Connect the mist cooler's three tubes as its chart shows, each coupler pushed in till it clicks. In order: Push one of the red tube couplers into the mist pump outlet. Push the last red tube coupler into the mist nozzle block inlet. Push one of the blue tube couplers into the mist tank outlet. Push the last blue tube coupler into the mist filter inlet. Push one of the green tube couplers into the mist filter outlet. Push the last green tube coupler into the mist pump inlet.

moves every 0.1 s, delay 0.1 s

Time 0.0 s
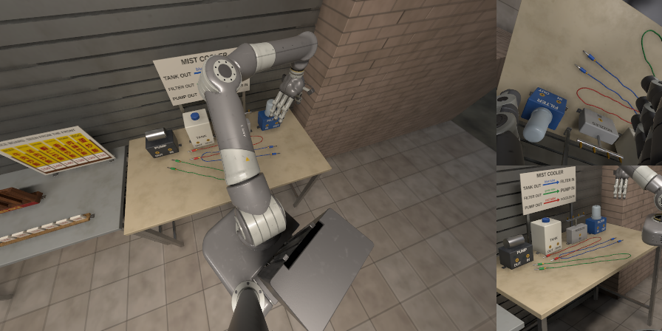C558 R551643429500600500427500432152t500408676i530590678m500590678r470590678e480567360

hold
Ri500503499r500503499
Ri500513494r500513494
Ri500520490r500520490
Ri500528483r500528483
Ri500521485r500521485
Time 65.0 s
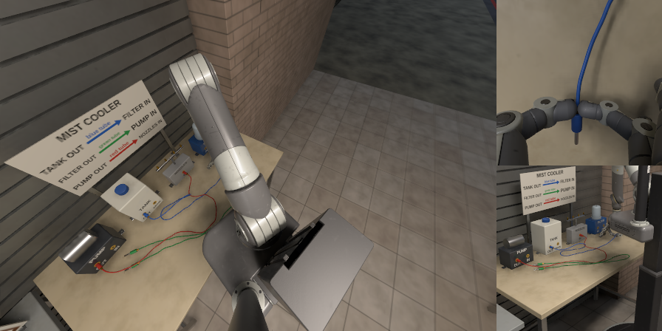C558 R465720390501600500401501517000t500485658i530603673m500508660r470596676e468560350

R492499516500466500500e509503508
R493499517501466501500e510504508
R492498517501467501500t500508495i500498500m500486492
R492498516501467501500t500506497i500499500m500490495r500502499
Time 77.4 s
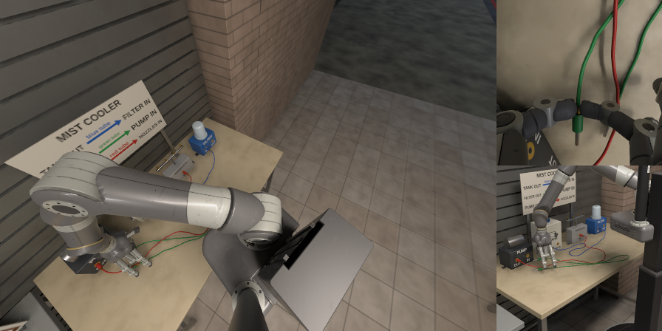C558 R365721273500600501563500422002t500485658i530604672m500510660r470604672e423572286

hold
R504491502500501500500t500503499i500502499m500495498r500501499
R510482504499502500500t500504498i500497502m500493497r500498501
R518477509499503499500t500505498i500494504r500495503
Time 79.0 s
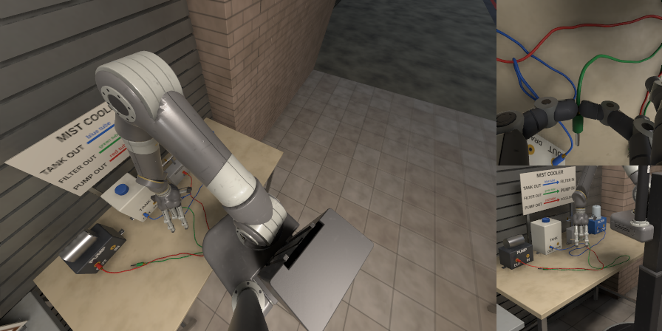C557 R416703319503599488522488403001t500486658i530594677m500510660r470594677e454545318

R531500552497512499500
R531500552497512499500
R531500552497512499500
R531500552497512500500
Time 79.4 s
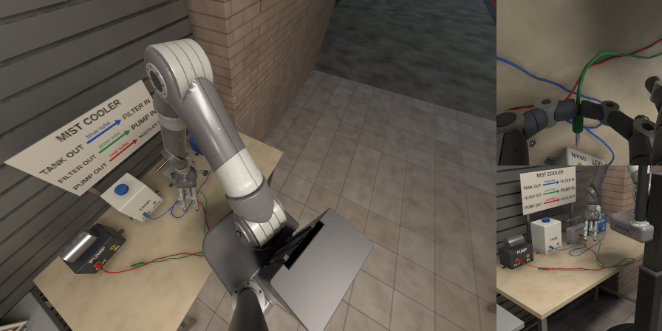C558 R430703342501598482503482402001t500486658i530594676m500510660r470594677e467546333

R532500552497512500500e525507525
R532500552497512500500
R530501552497512500500
R531502553497512500500
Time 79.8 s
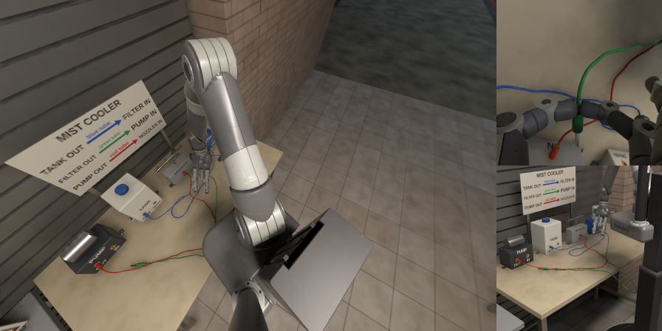C558 R446703368496597476483476405001t500486658i530594676m500510660r470594677e482551348

R531503553498512500500
R529506553498512501500
R528509552497511501500e518524524
R528512553497511501500e520529526
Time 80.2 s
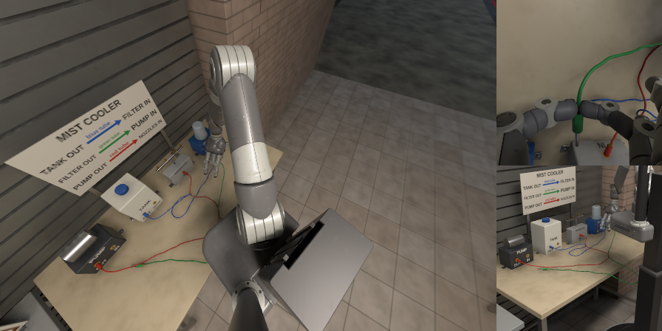C558 R457705389491596473468472410001t500486658i530594676m500510660r470594677e490557356

R526513552498512501500r500501500e527532527
R524513549498511501500m500492496e524532523
R521512543498510502500t500506497m500491495e516531519
R510514534499507501500t500505498m500492496r500499500
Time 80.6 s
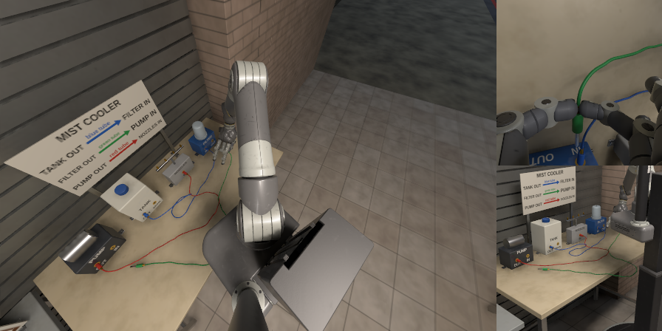C558 R469711413484594470452466419000t500486658i530594676m500510660r470595677e501574369

R500516525500504500500t500506497m500491495
R492516515501502500500t500507496m500489494
R489514509t500506497m500490495
R492508504t500505498i500499500m500492496
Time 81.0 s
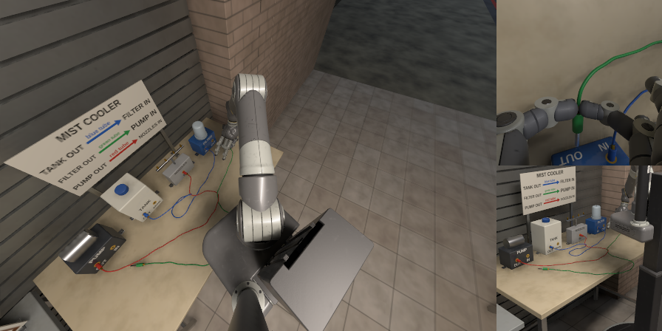C558 R468717421482594470449465421000t500486658i530594676m500510660r470594677e501583373

Rm500493496
hold
Rt500505497i500501500m500492496
R498500501
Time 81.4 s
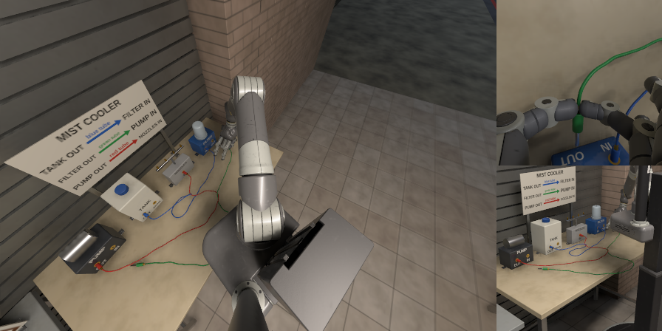C558 R467719422483594471449466421000t500486658i530594676m500510660r470594677e500585374

R493500504
R487499508499499499500
R480499513
R476499515499499498500
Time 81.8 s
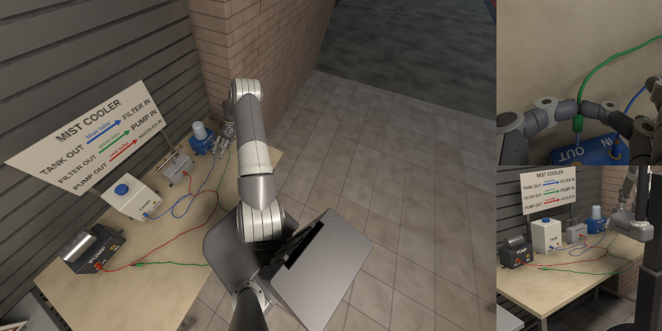C558 R463718424483594470449466421000t500486658i530594676m500510660r470594677e497587374

R478500513
R483500510
R488500507
R491500506500499501500
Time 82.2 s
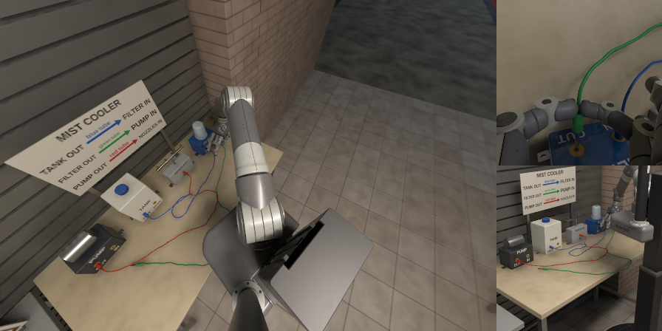C558 R454718429485594469449466421000t500486658i530594676m500510660r470594677e491595376

R494499505502498504500
R496500503504497506500
R498499501503497505500m500491495r500501500
Rm500492496
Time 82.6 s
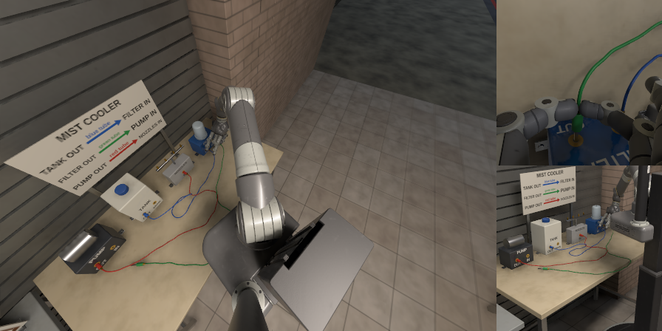C558 R451718431481594471454465418000t500486658i530594676m500510660r470594677e491596376

hold
Rm500491495
R500500500500500501500t500507496i500501500m500489493r500500499
R496500502503497506500t500510494m500484490r500501499
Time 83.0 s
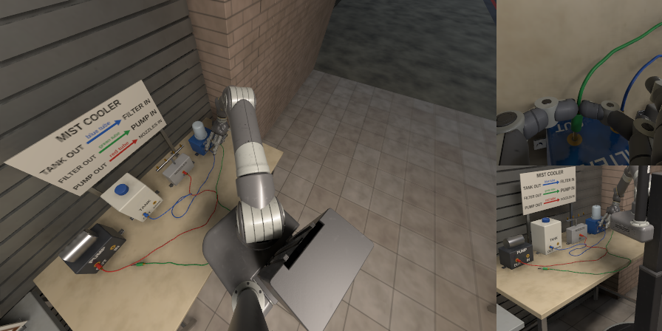C558 R451718431480594471455465418000t500486658i530595676m500510660r470595676e493595376

R491500505506494510500t500511493m500482489
R488498506504495508500t500513492m500480487r500501500e512503502
R484497506i500499500m500480487r500499500e504506501
R482497506501499501500t500514491m500480487e496506501
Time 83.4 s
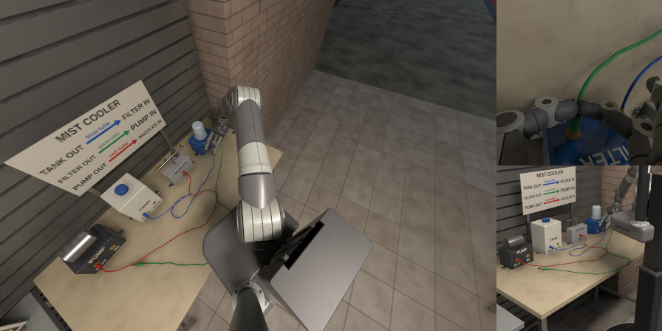C558 R448719433473593474463465414000t500486658i530595676m500509660r470596676e497596377

R478495507
R476496508
R479497507t500513492i500501500m500482489r500501500
R478496508t500510494i500503499m500486492r500503499
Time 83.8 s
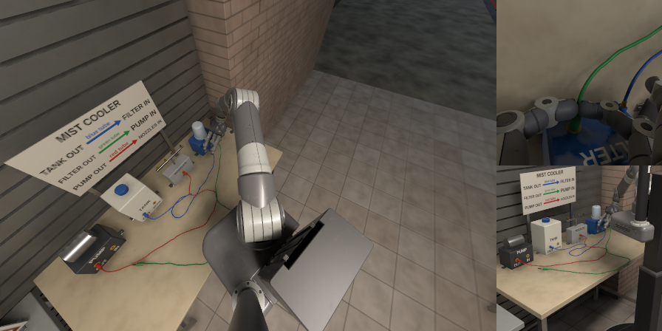C557 R445719435473593475463466414000t500486659i530594676m500509659r470594676e495598378

Rt500508496i500506497m500489495r500506498
Rt500505497i500509495m500492497r500509496
R480496506i500511494m500493497r500511494
R486497504i500510495m500492497r500509495
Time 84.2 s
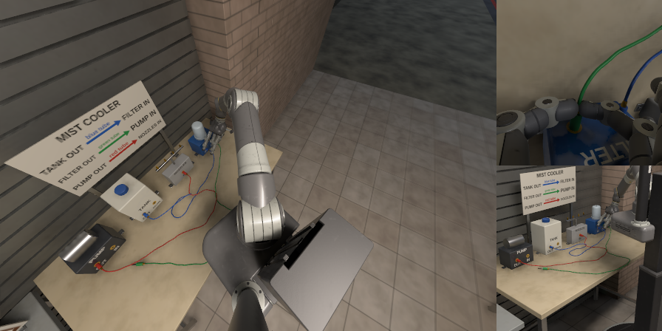C557 R445719435473593475462466414000t500486659i530604672m500509660r470604672e494599378

R493498502t500506496i500506496m500491496r500507496
R497498501
R500498500t500507496m500490495r500501499
Rt500505497i500501499m500493497
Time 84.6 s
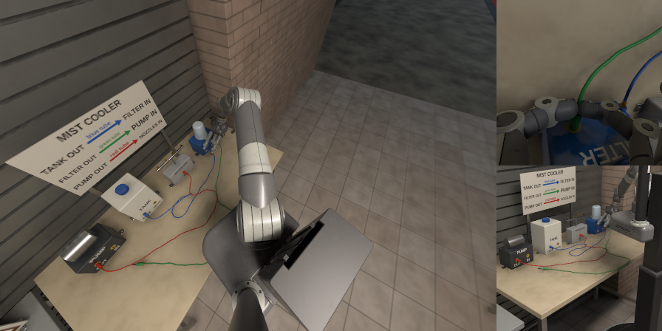C558 R447719434472593475463466413000t500486659i530609668m500509660r470610668e497597377

R499499500i500503498m500494498r500503498
R500499500500500500500i500504498r500504497
Ri500504497r500504497
Rt500505497i500503498m500494497r500503498
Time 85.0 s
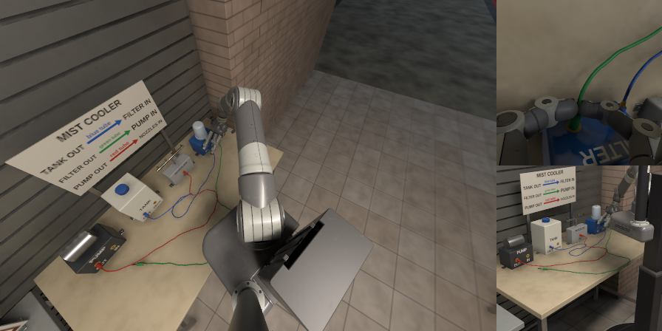C558 R447719434472593475463466414000t500486659i530613666m500509660r470612666e498597377

R503500498t500501498i500504497m500498498r500504497
R506500496t500495499i500508494m500506499r500508494
R510499494501500499500t500491499i500509493m500512500r500509493
R511495492502499498500t500491500i500507494r500508494
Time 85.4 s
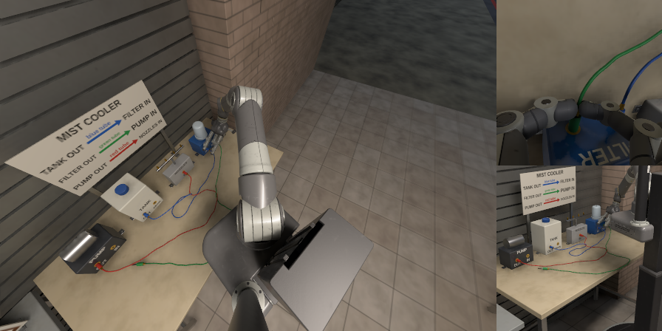C558 R449718433473593476463467413008t500483658i530621660m500514660r470621660e499595377

R511485491504499496500
R512478488506499494500
R507477481506498493500
R499481473505498494500
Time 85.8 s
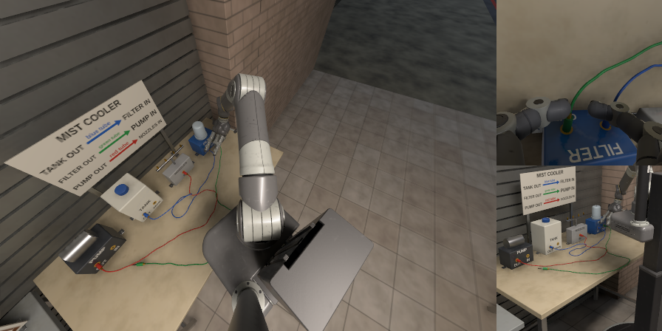C558 R454712429479596482463475411020t500477658i530624657m500521660r470624658e500583373

R487487462503498496500
R479492453501498497500
R474494447501498498500
R472494444501497498500
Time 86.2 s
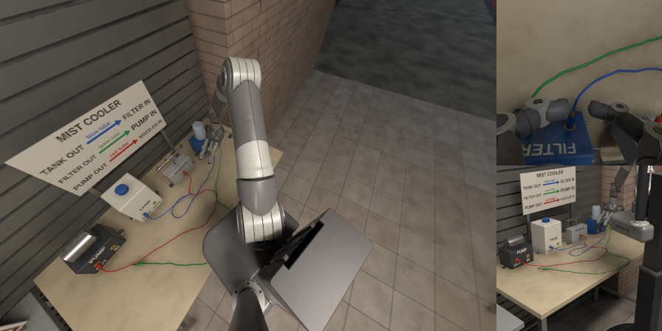C558 R446706407485598487464482408020t500477658i530624657m500521660r470623658e493564362

R472495443501497498500
R472496443501497498500e475480476
R472498444e473483476
R472499444500498499500
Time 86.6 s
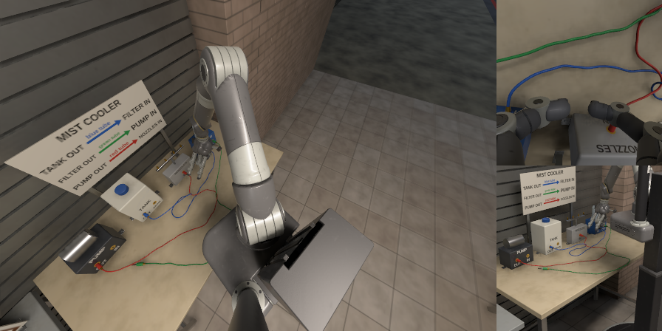C558 R433704382488599488467485407021t500477658i530624657m500521660r470623658e482555352

R473500444501497498500
R472500444501497498500
R471499444501497499500
R472499443501497499500
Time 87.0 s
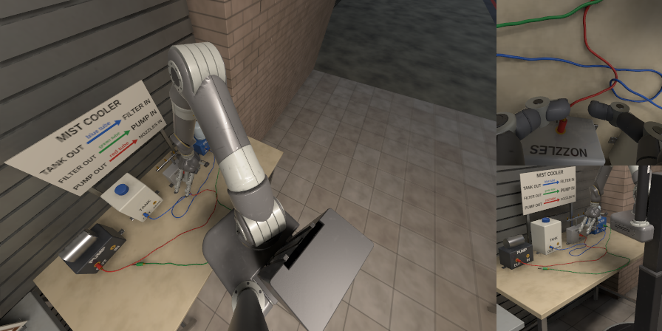C558 R421704357491599490471488405021t500477658i530624657m500521660r470623658e469550340

R473500444501498499500
R473500443501498499500
R472500444502497498500
R472500444502497498500
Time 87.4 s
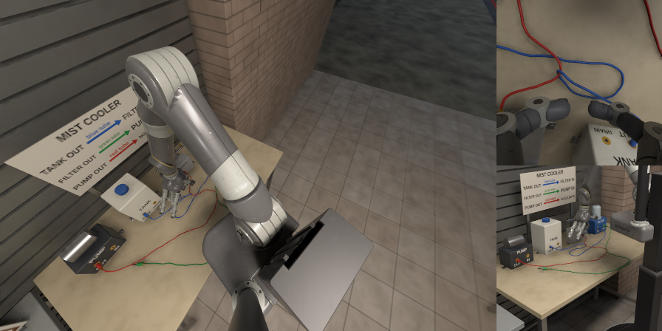C558 R409704332494600492474491404021t500477658i530624657m500521660r470623658e456547324

R472500443501497499500e474500458
R472499444501497499500
R473499444502498499500
R473501444502498499500
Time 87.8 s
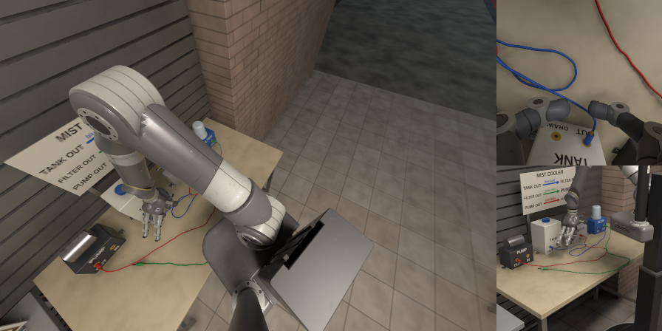C558 R398704310496600494477494403021t500477658i530624657m500521660r470623658e447547310

R472502443501497499500
R472503443501497499500
R472504444502498499500
R473505445502498499500
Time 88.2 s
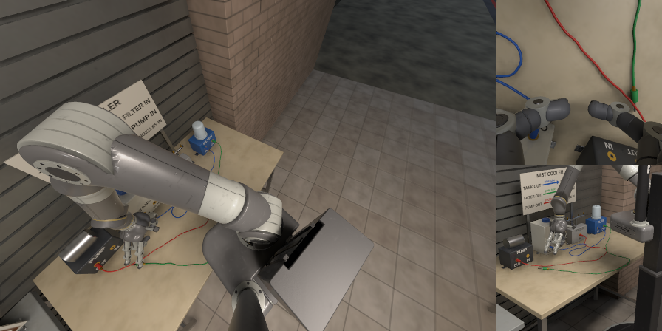C558 R385705284498600497481497402021t500477658i530624657m500521660r470623658e439551292

R475506448501497499500
R477506453e488516467
R483504465501499500500e492512473
R489502476501499500500e495508484
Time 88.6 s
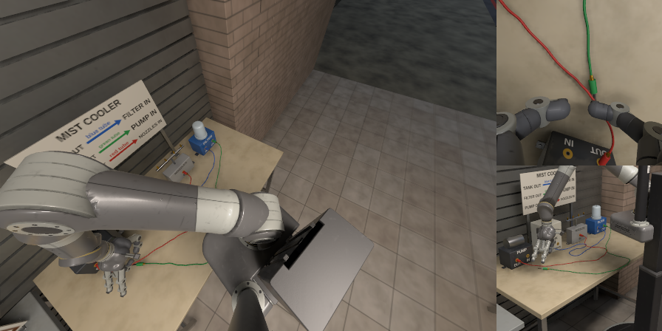C558 R375708263500600499484499401021t500477658i530624657m500521660r470623658e432558275

R495501489e498504494
hold
hold
hold
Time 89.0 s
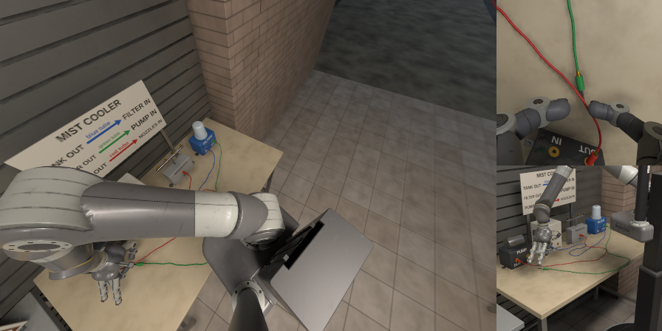C558 R373708258500600500484500401021t500477658i530624657m500521660r470623658e431560271

R503508499500498500500
R506519498500497500500
R510530497500495500500
R511536497500494500500
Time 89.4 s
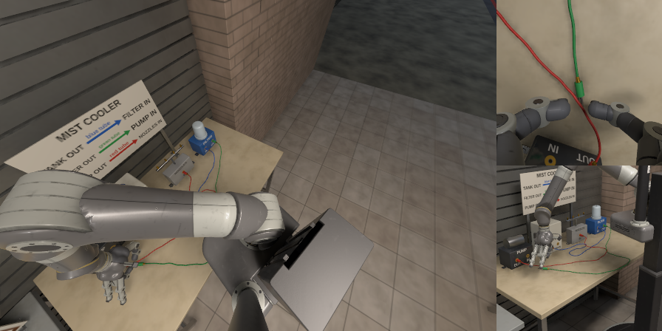C558 R375716258500600500489500401021t500477658i530624657m500521660r470623658e428565270

R508535498500496500500
R504529499
R501520500
R501512500
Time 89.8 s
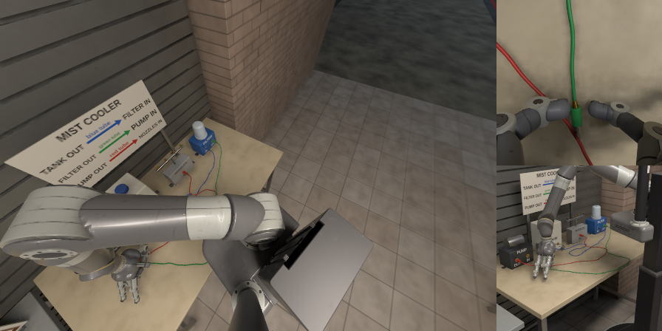C558 R377729257500600500493500400021t500477658i530624657m500521660r470623658e423573269

R500505500
Rt500505500m500496500
Rt500506500
R501503500m500496500
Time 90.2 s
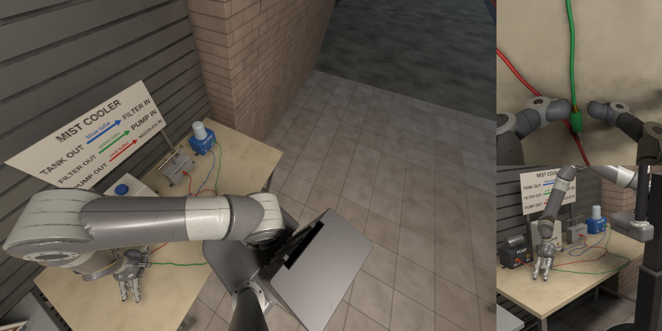C558 R377730257500600500492500400017t500478657i530624657m500519659r470623658e423574269

Rm500496501
Rt500503501m500496501
Rm500496501
Rt500504500m500496500
